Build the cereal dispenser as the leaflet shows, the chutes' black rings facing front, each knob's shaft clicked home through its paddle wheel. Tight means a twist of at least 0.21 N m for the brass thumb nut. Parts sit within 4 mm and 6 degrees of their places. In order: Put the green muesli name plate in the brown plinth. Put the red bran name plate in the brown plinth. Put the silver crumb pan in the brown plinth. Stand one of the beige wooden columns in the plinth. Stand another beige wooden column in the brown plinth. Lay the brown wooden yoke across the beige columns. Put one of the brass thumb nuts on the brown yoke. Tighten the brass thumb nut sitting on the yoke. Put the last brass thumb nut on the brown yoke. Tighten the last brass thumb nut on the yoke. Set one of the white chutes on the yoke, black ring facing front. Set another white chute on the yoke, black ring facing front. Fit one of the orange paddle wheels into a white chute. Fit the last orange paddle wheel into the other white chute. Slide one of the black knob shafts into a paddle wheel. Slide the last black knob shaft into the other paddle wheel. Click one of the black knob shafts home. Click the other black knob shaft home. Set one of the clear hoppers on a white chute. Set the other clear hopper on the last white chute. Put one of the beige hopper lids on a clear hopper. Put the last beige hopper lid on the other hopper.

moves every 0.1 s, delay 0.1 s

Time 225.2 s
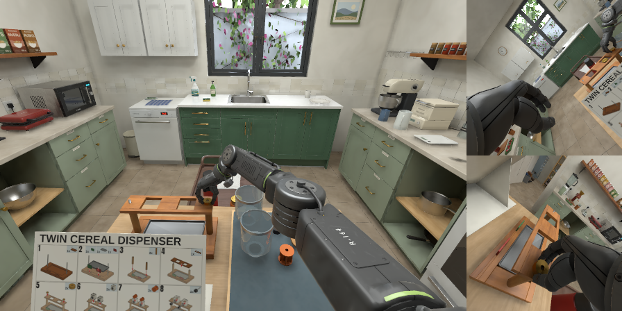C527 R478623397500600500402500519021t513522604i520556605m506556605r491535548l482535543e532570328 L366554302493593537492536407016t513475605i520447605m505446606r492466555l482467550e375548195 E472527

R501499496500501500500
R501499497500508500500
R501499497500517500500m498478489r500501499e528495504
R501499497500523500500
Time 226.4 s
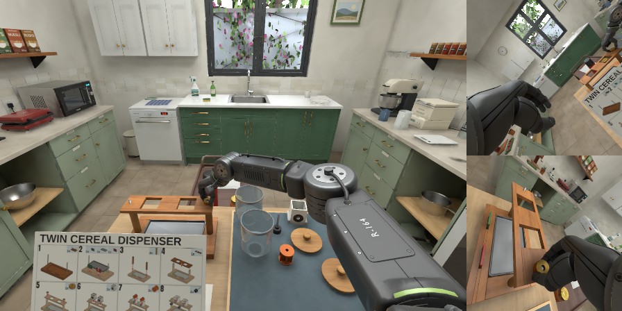C527 R478623397500600500432500573019t519523604i514558605m501553604r492536547l482535543e547561329 L366554302493593537492536407016t513475605i520447605m505446606r492466555l482467550e375548195 E472527

R500498497500527500500t498539478m504484492
R500498497500527500500
R499498497501528500500t497539478m502482490
R499499497501528500500e482492499
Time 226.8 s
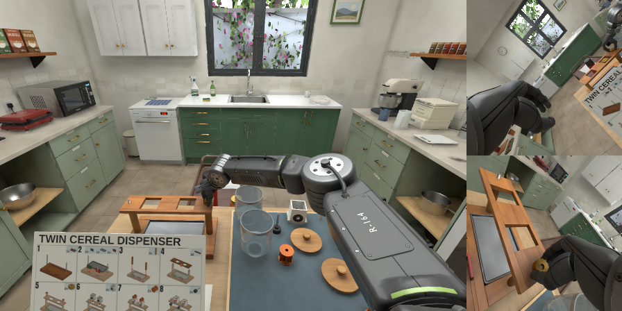C527 R478623397499600499456500590020t518524604i517558606m503555605r492536547l482535543e545557329 L367554302493593537492536407016t513475605i520447605m505446606r492466555l482467550e375548195 E472527

R500499498500528500500t498539478m501479489
R500499498500528499500
R500499498500528499500
R500499498500528499500
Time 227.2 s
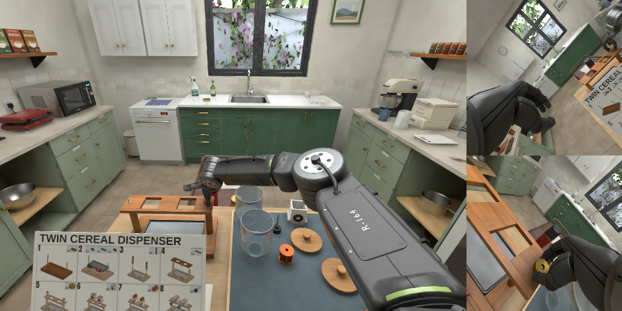C527 R478623397499600500486500599022t513523604i518558606m507557605r492536547l482535543e539555329 L366554302493593537492536407016t513475605i520447605m505446606r492466555l482467550e375548195 E472527

R500499497500528500500i498475490m497476488
R501499497500528500500
R502499497500528500500t509540478i495479491
R501498498500527500500t513538479i491484493e469504494
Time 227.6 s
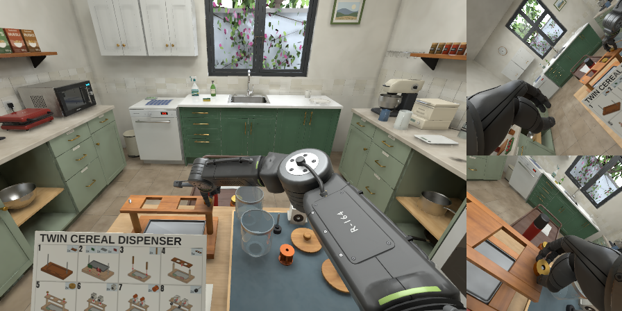C527 R478623397499600500516500599016t504525602i527552605m503556605r492536547l482535543e533556329 L367554302493593537492536407016t513475605i520447605m505446606r492466555l482467550e375548195 E472527

R501498498500528499500t515537480i492482492m502477488
R502498498500528499500t514535482i494479491m503479489
R502498499500528500500t512528487i494482493m503483492
R501498499500527500500t512533484i494479492m501480490
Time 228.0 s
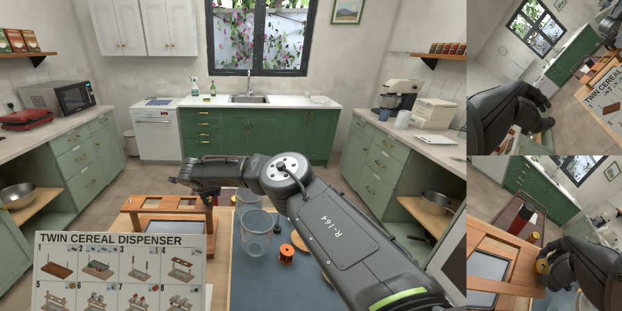C527 R478623397500600500545500589019t507524603i521557605m504556605r492536547l482535543e523558327 L367554302493593537492536407016t513475605i520447605m505446606r492466555l482467550e375548196 E472527

R500498499500526500500t512537480i497475490m499479489
R500498498500519500500t512540477i496475489
R500499498500511500500
hold
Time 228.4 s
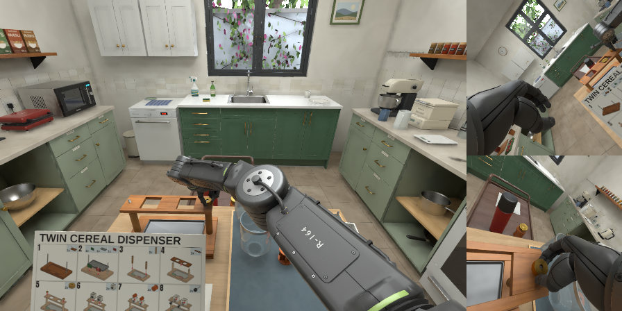C527 R478623397500600500567500575019t509523604i523555605m509554605r492536547l482535543e514563324 L366554303493593537492536407016t513475605i520447605m505446606r492466555l482467550e375548196 E472527

R498498499t513540477m495479488
hold
Rt517540477
R501499498500500500500i490477489m501483491
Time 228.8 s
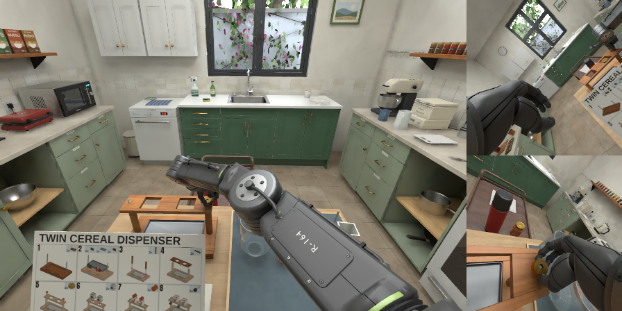C527 R478623397500600500569500573015t506525603i526554605m503551603r492536547l482535543e513563323 L366554303493593537492536407016t513475605i520447605m505446606r492466555l482467550e375548196 E472527

Rt518539477i490475489m502486493
Ri490474487
hold
hold
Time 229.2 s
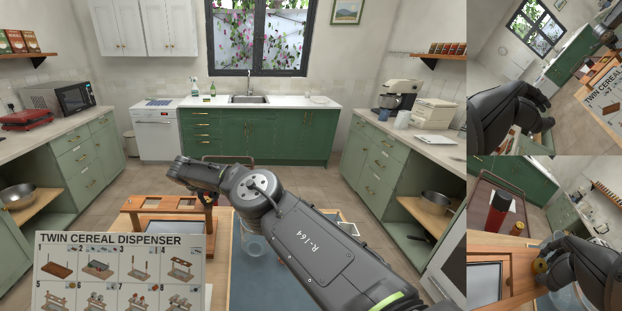C527 R479623397500600501569499573016t513524604i523558606m503548603r492536547l482535543e513563324 L366554303493593537492537407016t513475605i520447605m505446606r492466555l482467550e375548197 E472527

Ri494469485m501490494
Rt505531485i495475490m501494496
Rt500511497i499491498m500498499
Rt497499500i501499500m500501500
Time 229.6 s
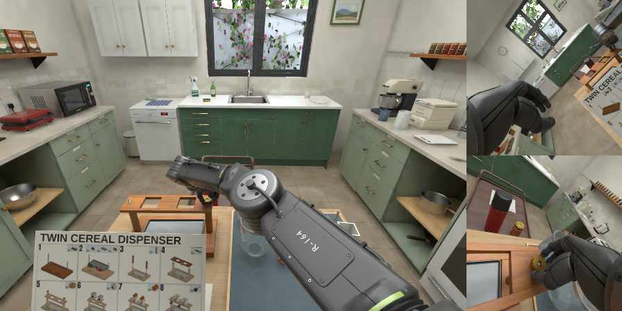C527 R479623397500600501569499573016t519525604i521560606m504546602r492536547l482535543e513563324 L366554303493593537492536407016t513475605i520447605m505446606r492466555l482467550e375548196 E472527

Rt497498500i501500500m500502500
Rt498498500i500501500m500503500
Rt499498500i500501500m500503500
Rt499494500i499504500m500508501r500499501l500499501
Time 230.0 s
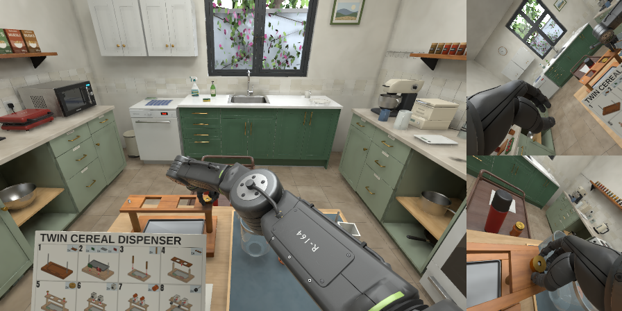C527 R479623397500600501569499573021t517522604i523562606m503549603r492536547l482535543e513563324 L366554303493593537492536407016t513475605i520447605m505446606r492466555l482467550e375548196 E472527

Rt498490500i499508499m501516501
Rt497492501i498508499m501518502r500499505l500499503
Rt497496500i498503499m502510501r500499504l501498504
Rt498499500i499498500m501502501l501499505
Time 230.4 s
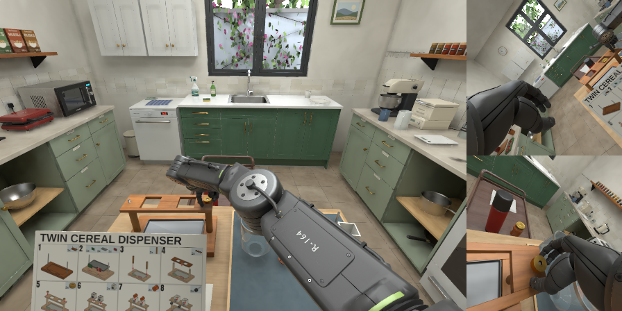C527 R479623397500600500569500573043t514513604i521570605m504566605r492534550l482534545e514563323 L367554302494593537492536407016t513475605i520447605m505446606r492466555l482467550e375548196 E472527

Ri499496500r500500504
Ri500496500m500498500r500500504l500500503
Ri500498500m500499500r500500502
Rr500500501
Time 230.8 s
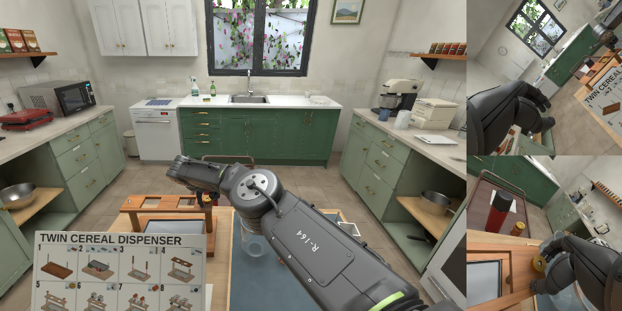C527 R479623397500600500568500573041t513512604i520566605m505566605r492534555l482533550e514563323 L367554302493593537492536407016t513475605i520447605m505446606r492466555l482467550e375548196 E472527

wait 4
R503500499
hold
R503500499
R503499499
Rt499501500
hold
hold
R498490503
R495481506
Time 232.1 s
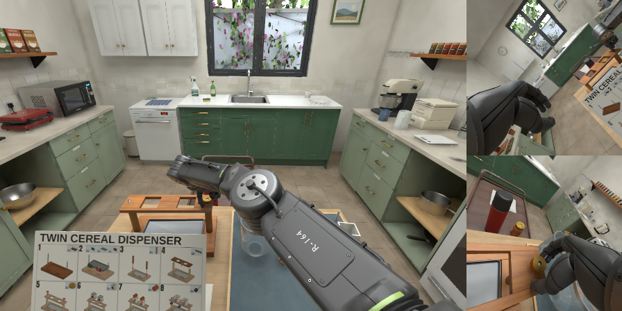C527 R479623397500600500568500573040t512513604i520566605m505566605r492534555l482533550e513564323 L367554302493593537492536407016t513475605i520447605m505446606r492466555l482467550e375548196 E472527

R496482504
R498488501500498500500
R501495499500491500500
R503498499500483500500
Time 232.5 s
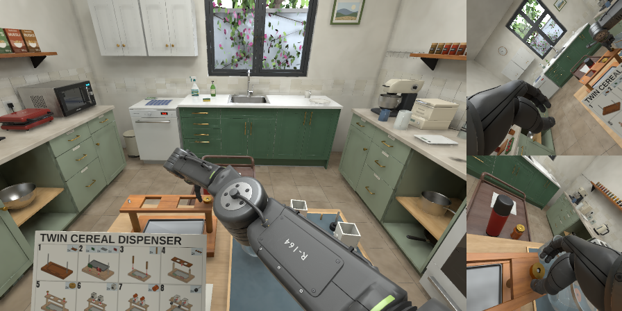C527 R477618399500600500568500574040t512513604i520566605m505566605r492534555l482533550e508564321 L367554302494593537492536407016t513475605i520447605m505446606r492466555l482467550e376548196 E472527

R505499498500477501500
R504499497500473501500
R502499497500466501500e544483514
R501498497500456500500
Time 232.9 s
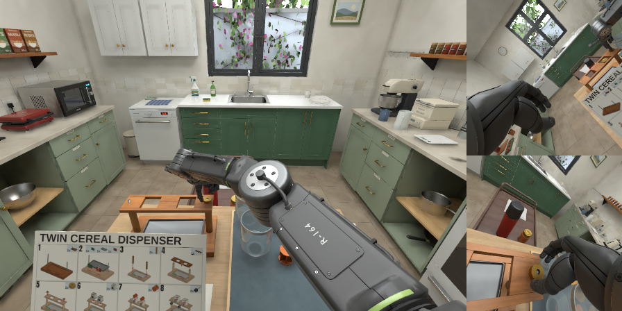C527 R477618399500600500547500588040t512513604i520566605m505566605r492534555l482533550e522557327 L367554302493593537492536407016t513475605i520447605m505446606r492466555l482467550e375548196 E472527

R501499497499446500500
R502499498499440500500e549496508
R503499499499438501500
R503498499500437502500
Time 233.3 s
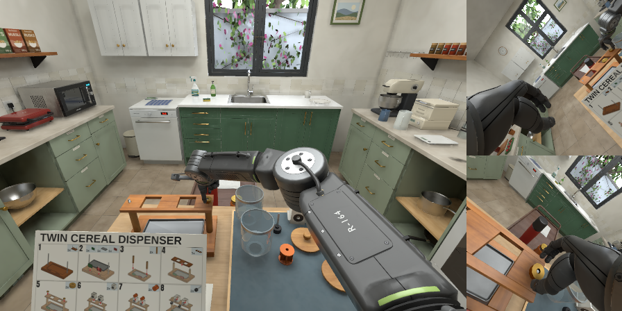C527 R477618399501600499491501600040t512513604i520566605m505566605r492534555l482533550e539555330 L367554302494593537492536407016t513475605i520447605m505446606r492466555l482467550e375548196 E472527

R502498499501437502500
R502498501501437502500
R502499501501447502500
R502500501501465502500
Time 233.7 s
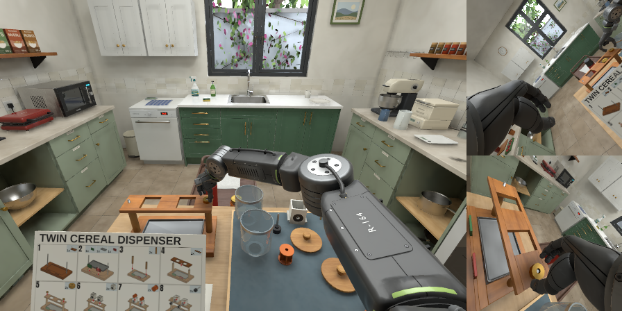C527 R477618398502600498430502572040t512513604i520566605m505566605r492534555l482533550e544562330 L366554303493593537492536407016t513475605i520447605m505446606r492466555l482467550e375548196 E472527

R501503500
R501506499
R501508498
R502511498
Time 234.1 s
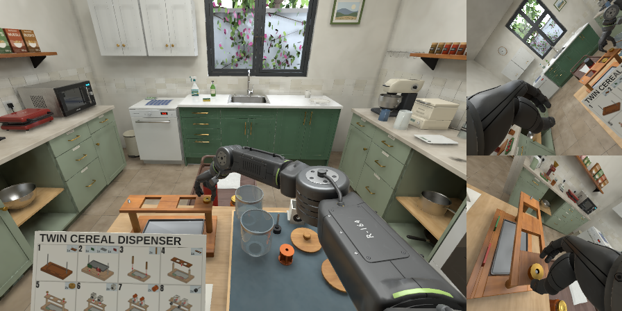C527 R477619399500600499416501554040t512513604i520566605m505566605r492534555l482533550e543566330 L366554302493593537492536407016t513475605i520447605m505446606r492466555l482467550e375548196 E472527

R502510499
R501507499
hold
hold
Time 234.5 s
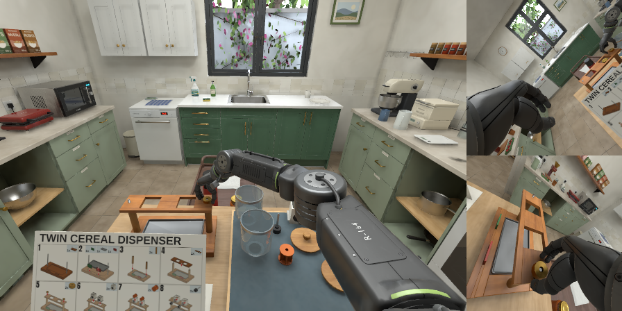C527 R477622399500600499416501554040t512513604i520566605m505566605r492534555l482533550e542567329 L366554302493593537492536407016t513475605i520447605m505446606r492466555l482467550e375548196 E472527

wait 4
R501499499
hold
hold
hold
R502500498501501501500
R503500498
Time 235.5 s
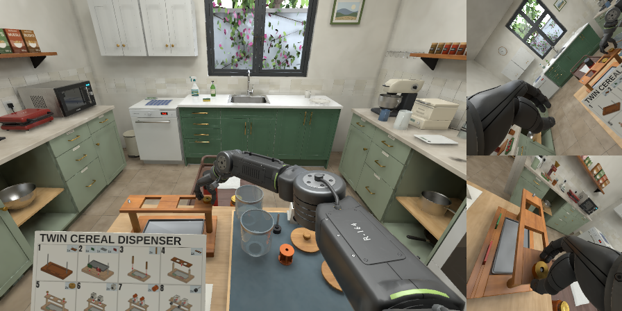C527 R477622399500600500416501554040t512513604i520566605m505566605r492534555l482533550e542567330 L366554302493593537492536407016t513475605i520447605m505446606r492466555l482467550e375548196 E472527

hold
hold
hold
hold
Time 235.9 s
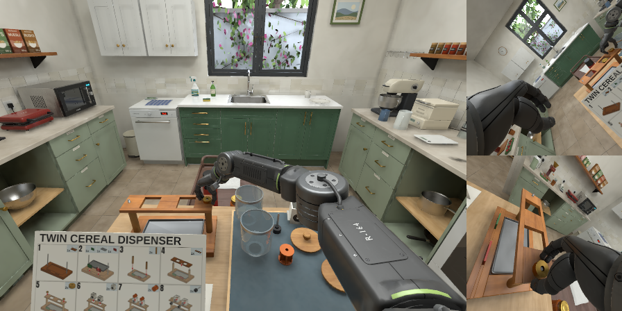C527 R477623399500600500417500555040t512513604i520566605m505566605r492534555l482533550e544567330 L366554302493593537492536407016t513475605i520447605m505446606r492466555l482467550e375548196 E472527

Rt500505500i500495500m500495500
hold
Ri500495500m500495500
Rt500504500i500496500m500495500
Ri500496500m500495500
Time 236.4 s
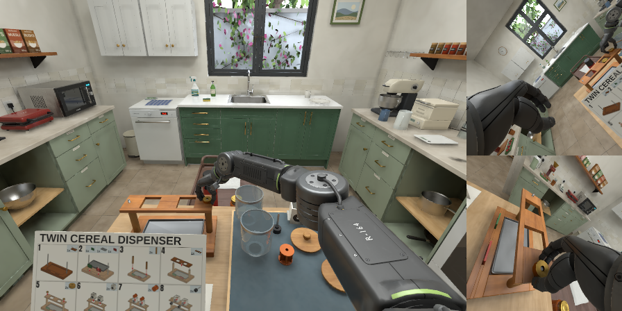C527 R477623399500600500417500555030t512518604i520560605m505560605r492534555l482533550e544567330 L366554302493593537492536407016t513475605i520447605m505446606r492466555l482467550e375548196 E472527

Rt500501500i500496500m500495500
Rt500498500i500496500m501500500
Rt501500500i499500500m500499500
Rt502518496i499493498m500492497r500500499l500500499
Rt503533488i498485495m499484493r500500497l500500498
